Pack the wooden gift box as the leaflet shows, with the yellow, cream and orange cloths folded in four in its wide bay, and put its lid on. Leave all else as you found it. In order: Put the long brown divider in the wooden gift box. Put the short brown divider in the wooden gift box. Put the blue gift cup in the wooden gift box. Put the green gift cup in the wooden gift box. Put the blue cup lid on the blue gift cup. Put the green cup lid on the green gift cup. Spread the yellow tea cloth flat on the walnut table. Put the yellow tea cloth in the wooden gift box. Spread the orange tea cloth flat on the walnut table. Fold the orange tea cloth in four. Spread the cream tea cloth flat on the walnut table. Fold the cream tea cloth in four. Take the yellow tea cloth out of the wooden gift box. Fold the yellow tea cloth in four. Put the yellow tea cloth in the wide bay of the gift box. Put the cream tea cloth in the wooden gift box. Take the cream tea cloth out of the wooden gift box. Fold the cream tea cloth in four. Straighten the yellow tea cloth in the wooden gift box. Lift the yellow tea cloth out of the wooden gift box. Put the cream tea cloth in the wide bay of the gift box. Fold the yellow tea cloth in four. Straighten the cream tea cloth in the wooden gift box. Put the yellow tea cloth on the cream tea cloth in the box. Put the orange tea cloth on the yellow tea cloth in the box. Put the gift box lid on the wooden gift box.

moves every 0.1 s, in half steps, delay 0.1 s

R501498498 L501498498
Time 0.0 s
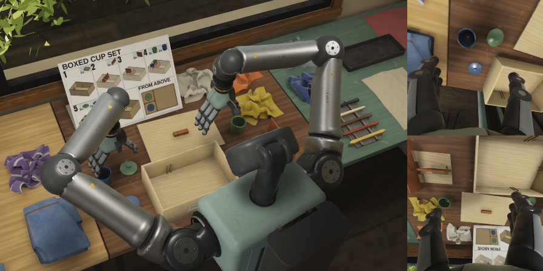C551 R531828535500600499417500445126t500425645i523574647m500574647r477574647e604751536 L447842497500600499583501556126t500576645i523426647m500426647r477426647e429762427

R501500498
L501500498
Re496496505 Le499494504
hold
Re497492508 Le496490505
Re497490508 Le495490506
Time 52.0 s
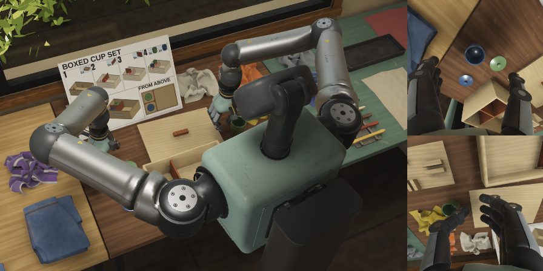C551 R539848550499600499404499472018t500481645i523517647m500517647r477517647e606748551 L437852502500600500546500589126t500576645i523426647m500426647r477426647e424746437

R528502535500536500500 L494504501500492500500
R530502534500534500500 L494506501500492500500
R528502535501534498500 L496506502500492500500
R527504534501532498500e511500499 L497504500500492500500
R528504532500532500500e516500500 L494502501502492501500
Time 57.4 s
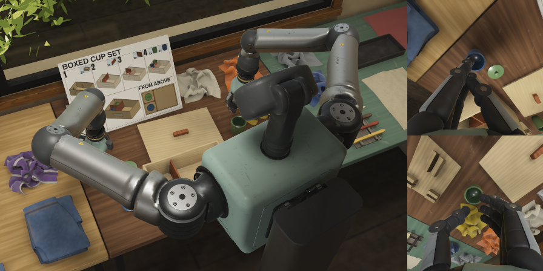C551 R553851569499600499406500533018t500481645i523517647m500517647r477517647e618751549 L434855503500600500533500594000t500480643i523490656m500467658r477490656e425748438

Lt500490490i500496500m500515499r500496500
Lt500511502i500481502m500499500r500479502
Lt500545511i500439494m500477497r500439494
Lt500578507i500421481m500460491r500422482
Lt500588498i500430475m500458489r500431475
Lm500472491
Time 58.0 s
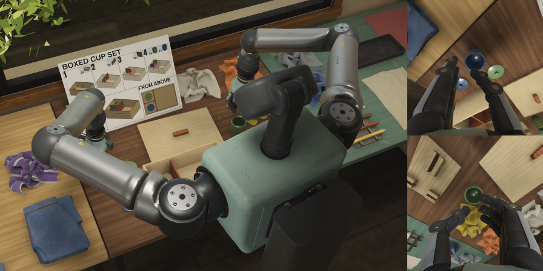C551 R553851569499600499406500533018t500481645i523517647m500517647r477517647e618751549 L434855503500600500533500594063t500525654i523430650m500445655r477430650e425748438

Lt500538490r500481487
Lm500496498r500490492
Li500496496r500493494
L501500498t500498499i500495495m500503499
L501504498t500493500m500507499
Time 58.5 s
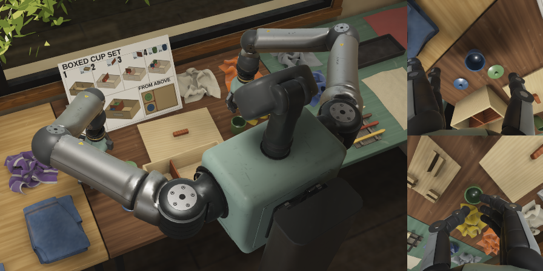C551 R553851569499600499406500533018t500481645i523517647m500517647r477517647e618751549 L434855503500600500533500594126t500576644i523402633m500425648r477399630e425748438

L501508496t500490500i500495496m500510499
L501512496t500488500m500509499
L500514497t500489500m500509499
L500518497t500491500m500510499
L501522496t500493501m500511500
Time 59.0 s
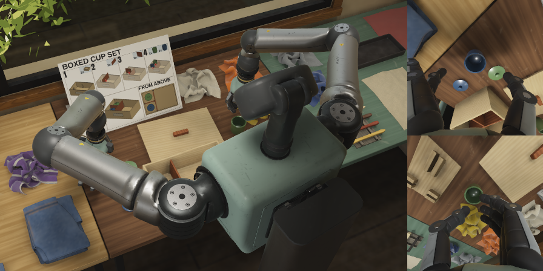C551 R553851569499600499406500533018t500481645i523517647m500517647r477517647e618751549 L434859503500600500533500594104t500562645i523399631m500440647r477397629e425751439

L502524497t500494500m500511500
L501522498t500494500m500506500
L500522497t500493500m500505500
L501524496t500492500m500505500
L501524498t500497500
